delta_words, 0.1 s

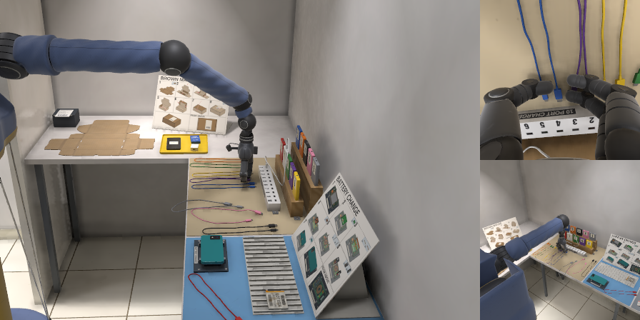R 48 986 1965, 0 100 0, 12 0 99, 21, tips 0 -22 159, 15 20 160, -15 21 160. Base. Camera 1012, 1 42 91, 100 -3 0

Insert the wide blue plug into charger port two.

R left 1 up 1 near 1 tipaway 0 close 1t500501500i500499500m500500500 B500500500
